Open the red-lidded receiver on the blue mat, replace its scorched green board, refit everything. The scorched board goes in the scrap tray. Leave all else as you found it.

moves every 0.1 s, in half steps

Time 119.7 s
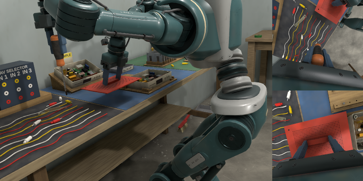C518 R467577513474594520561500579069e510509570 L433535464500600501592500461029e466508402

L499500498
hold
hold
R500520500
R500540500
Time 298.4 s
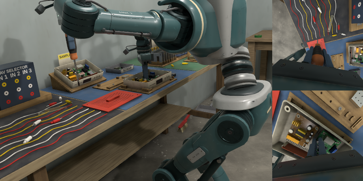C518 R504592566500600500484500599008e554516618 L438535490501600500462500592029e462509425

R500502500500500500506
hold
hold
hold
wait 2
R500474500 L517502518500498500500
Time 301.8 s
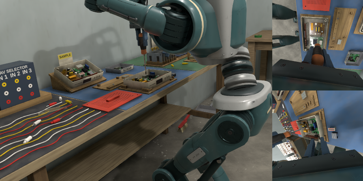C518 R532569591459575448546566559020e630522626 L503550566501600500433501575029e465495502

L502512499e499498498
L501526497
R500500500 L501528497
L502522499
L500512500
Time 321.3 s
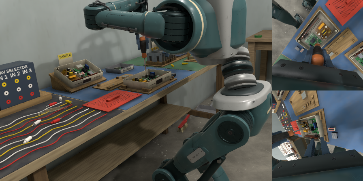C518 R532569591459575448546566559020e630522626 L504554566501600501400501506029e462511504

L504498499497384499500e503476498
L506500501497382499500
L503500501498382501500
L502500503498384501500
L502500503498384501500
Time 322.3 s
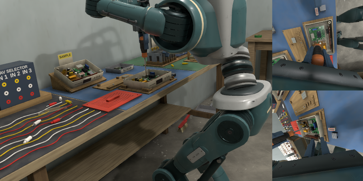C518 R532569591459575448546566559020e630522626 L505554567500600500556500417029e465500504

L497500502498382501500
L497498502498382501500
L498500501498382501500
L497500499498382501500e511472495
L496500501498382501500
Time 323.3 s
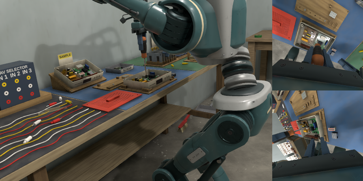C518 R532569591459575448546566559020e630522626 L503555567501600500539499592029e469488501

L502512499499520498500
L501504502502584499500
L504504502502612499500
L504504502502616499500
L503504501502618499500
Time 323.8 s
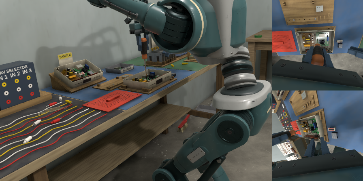C518 R532569591459575448546566559020e630522626 L504556568500600499587500549029e468492503

L503504501502618499500
L502504499502618499500
L503504498502618499500e493520500
L503504498502618499500
L502504499502618499500
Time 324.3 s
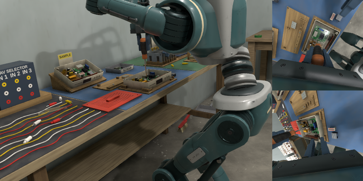C518 R532569591459575448546566559020e630522626 L505556567500600500583500445029e465498504

L501504497502618499500
L501504497502618499500
L499504496502618499500
L498504497502618499500
L498504497502618499500e493516497
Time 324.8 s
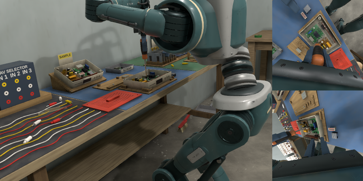C518 R532569591459575448546566559020e630522626 L505556566500600500489500401029e463505504

L498504497502618499500
L496504498502618499500
L496504498502618499500
L496504498502618499500
L496504501502618499500
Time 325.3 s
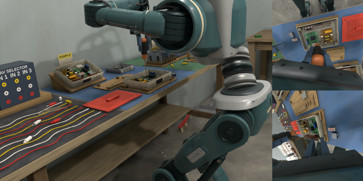C518 R532569591459575448546566559020e630522626 L505556566500600501406501465029e462509504

L496504501502618499500
L496504501502610499500e497514499
L498504501502570499500
hold
L500504500500506500500
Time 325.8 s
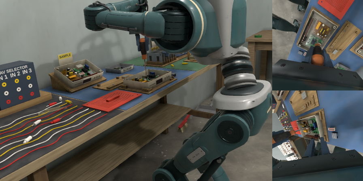C518 R532569591459575448546566559020e630522626 L504556566501600501407501537029e462512504

hold
hold
L500494500500482500500
L500486500500458500500
L503488501500428500500
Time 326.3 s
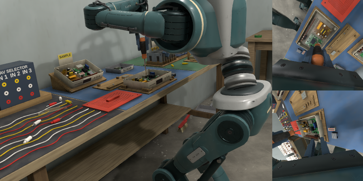C518 R532569591459575448546566559020e630522626 L504555566501600501403501523029e462511504

L503496501500404500500
L503498501498394501500e503480498
L503498501497392499500
L504500502497390499500
L503500501498390501500
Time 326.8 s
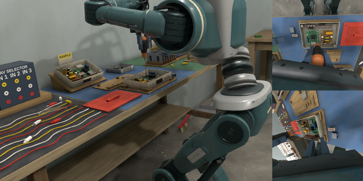C518 R532569591459575448546566559020e630522626 L505554566501600501427501432029e463506504

L503500501498392501500
L502498503500392500500e506474498
L501498504500390500500
L499500503498390501500
L499500503498390501500
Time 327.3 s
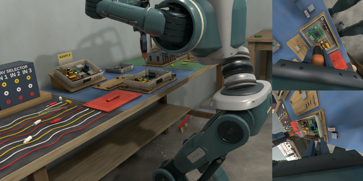C518 R532569591459575448546566559020e630522626 L505554567500600501512501401029e464501504

L499498506500390500500
L498500504498390501500
L498502501497396499500
L498510501500418500500
L498516501500452500500e503494501
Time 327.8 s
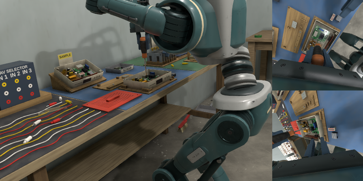C518 R532569591459575448546566559020e630522626 L505555567500600500592500462029e466497503

L502512499500516500500e501500502
L503504498501576502500
L503504498502604499500
L501504497502608499500
L501504497502610499500
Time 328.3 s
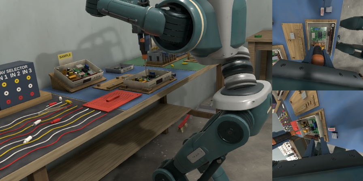C518 R532569591459575448546566559020e630522626 L505556567500600500563500422029e465500504

L501504497502610499500
L498504497502610499500
L498504497502602499500
L499504498502564499500e496508498
hold
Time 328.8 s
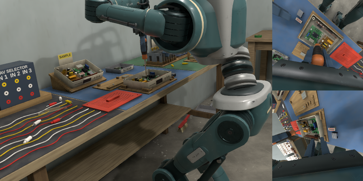C518 R532569591459575448546566559020e630522626 L505556566500600501472501404029e463504504

L500504500500508500500
hold
hold
L499504498503540501500
L499504498503576501500
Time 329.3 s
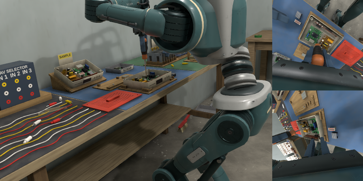C518 R532569591459575448546566559020e630522626 L505556566500600501460501408029e463505503

L497504499502590499500
L497504499502586499500
L499504498502556499500
L500504500
L501504502500510500500
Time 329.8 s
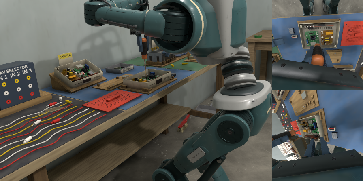C518 R532569591459575448546566559020e630522626 L505556566501600501418501442029e462507503

hold
hold
L500504500502500499500
L500500500502494499500
L500490500
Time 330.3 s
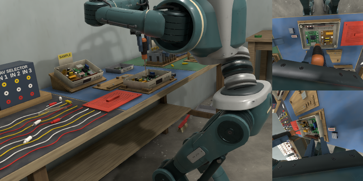C518 R532569591459575448546566559020e630522626 L505556566501600501419501441029e462507503

L504478502500492500500
L512464507500456500500
L524458515498418501500e524456518
L550470532498402501500
L571488542498398501500
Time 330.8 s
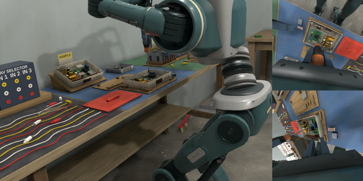C518 R532569591459575448546566559020e630522626 L511548569500600501460501408029e468500508

L553498532498398501500
L520500516500398500500
L501502504500396500500
L501502504500396500500e511476498
L502502506498398501500
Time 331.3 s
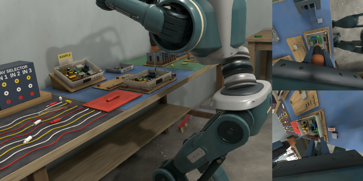C518 R532569591459575448546566559020e630522626 L518549574500600500554500416029e474494513

L501500504498398501500
L499500503500398500500
L499502503500398500500
L501502502497398499500e514472496
L500502500497398499500
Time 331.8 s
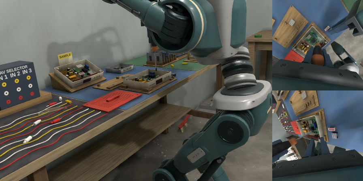C518 R532569591459575448546566559020e630522626 L518549575500600500599500487029e478487513

L498500501498396501500
L498502501498396501500
L501502502498398501500
L502500499498398501500
L502500499498398501500
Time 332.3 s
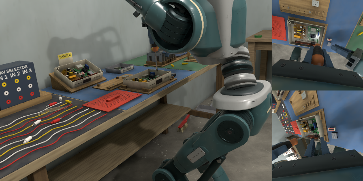C518 R532569591459575448546566559020e630522626 L518549575501600500558500581029e482480511

L502502499498398501500e527468494
L502502499498398501500
L503500498497398499500
L503500498497398499500
L503502498498404501500
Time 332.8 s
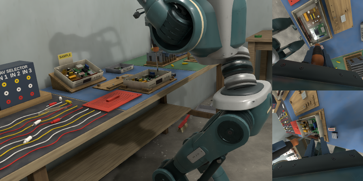C518 R532569591459575448546566559020e630522626 L518550575502600500465501594029e490472510

L502502499500440500500
L500500500500480500500
hold
hold
L501512497
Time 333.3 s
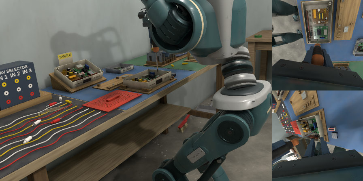C518 R532569591459575448546566559020e630522626 L519550575501600500442501581029e492470509

L501526494
L501530497
L500522500
L500512500
hold
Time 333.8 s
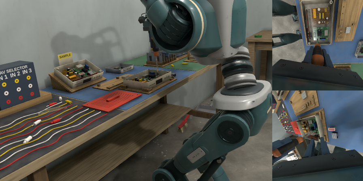C518 R532569591459575448546566559020e630522626 L519555574501600500442500581029e492471511

hold
L501506502502550499500
L499506503502600499500
L499506503501616497500
L499506503501618497500
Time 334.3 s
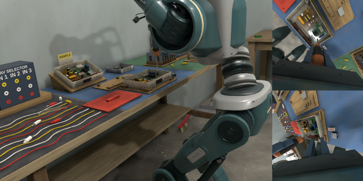C518 R532569591459575448546566559020e630522626 L519555575501600500507500600029e487476512

L502506503502620499500
L502506503502620499500
L502504503501618497500e478532507
L501504502501618497500
L503504501502618496500
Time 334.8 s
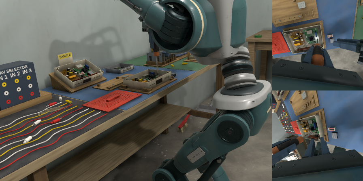C518 R532569591459575448546566559020e630522626 L519556576500600499593500537029e481485514

L504504499502620499500
L504504499502620499500
L503504498501618497500
L503504498501618497500
L502504496501620497500e488526501
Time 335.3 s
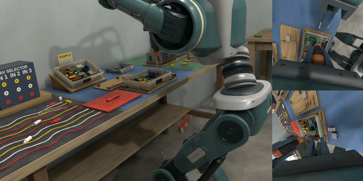C518 R532569591459575448546566559020e630522626 L520556575499600500573501432029e476494515

L502504496501620497500
L502504496501618497500
L499504496502618499500
L499504496502620499500
L498504497501620497500
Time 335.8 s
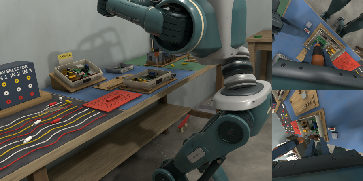C518 R532569591459575448546566559020e630522626 L520556574499600501470501404029e474500516

L498504497501618497500e489522498
L498504497502618499500
L498504497502620499500
L497504499502620499500
L496504501501618497500
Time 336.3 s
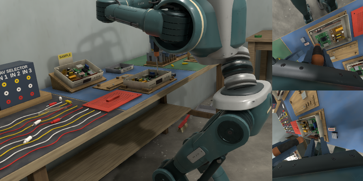C518 R532569591459575448546566559020e630522626 L520556574500600501401500485029e472506516

L496504501502618499500
L498504501502610499500
L498504501502570499500
hold
hold
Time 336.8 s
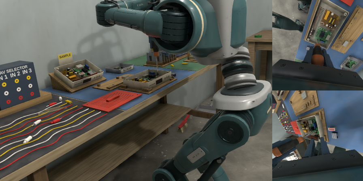C518 R532569591459575448546566559020e630522626 L519556574501600501412500547029e471509516

L500504500499502498500
hold
hold
L502494499500480500500
L502486499500456500500e502480496
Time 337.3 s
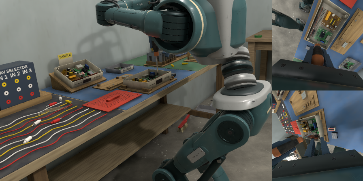C518 R532569591459575448546566559020e630522626 L519555574501600501407500538029e471509516

L503488501499424498500e502476496
L503494501497396499500
L502498499498384501500
L503500501498382501500
L504500502498384501500
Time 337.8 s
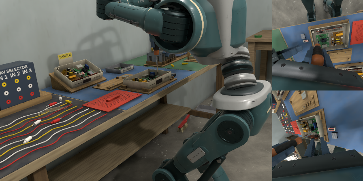C518 R532569591459575448546566559020e630522626 L520554574500600501418501443029e472503515

L502500503498384501500
L502498503500382500500
L501500502499382498500e508474497
L502500503497382499500
L501498504498382501500
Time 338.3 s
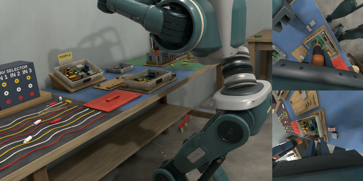C518 R532569591459575448546566559020e630522626 L520554575500600500516500401029e475497515

L499498503498382501500
L497500502498382501500
L498500504498382501500
L498500504498382501500e516468494
L497500502498382501500
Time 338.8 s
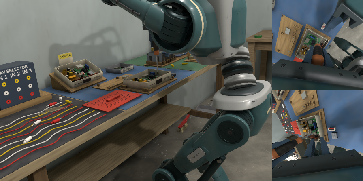C518 R532569591459575448546566559020e630522626 L520554576500600500596500472029e478490515

L496498501498382501500
L497498499498384501500
L497500499498384501500
L498500497498382501500
L498502497498386501500e521466491
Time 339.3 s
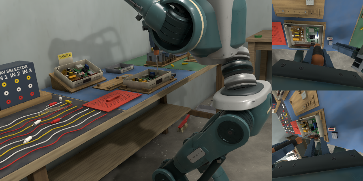C518 R532569591459575448546566559020e630522626 L519554575501600500568500574029e482482513

L499510498498412501500
L499516498500452500500
L500512500500520500500
L502504503502584499500
L502504503501612497500
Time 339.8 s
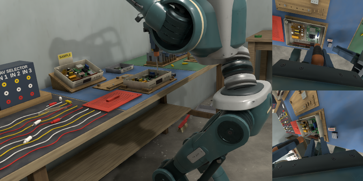C518 R532569591459575448546566559020e630522626 L519556576500600500574500567029e483482513

L501504502501618497500
L503504501503618498500
L504504499502618499500e483528504
L504504499502618499500
L504504499501618497500
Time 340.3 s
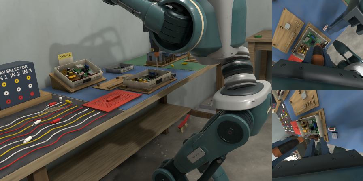C518 R532569591459575448546566559020e630522626 L520556576499600500594501465029e478490515

L503504498501618497500
L502504496501618497500
L502504496501618497500e487524499
L501504497501618497500
L499504496502620499500
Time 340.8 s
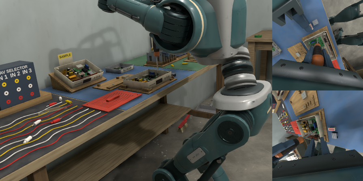C518 R532569591459575448546566559020e630522626 L520556575499600500512501401029e475497516

L499504496502618499500
L498504497501618497500
L498504497501618497500
L498504497502618499500
L496504498502618499500e493520500
